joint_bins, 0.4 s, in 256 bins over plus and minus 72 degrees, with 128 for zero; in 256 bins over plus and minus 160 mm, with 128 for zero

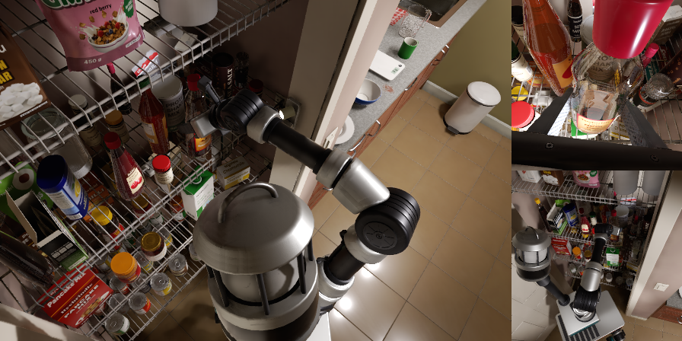R joints -106 -19 -54 102 -25 47 -165, 431 316 525, 50 46 -73, 67 -74 0, 76. Torso joints 292. Camera -187 204 1248, 54 -7 -84, 0 -100 8

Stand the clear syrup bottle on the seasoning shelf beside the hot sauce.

113 126 116 130 120 126 134 142 128
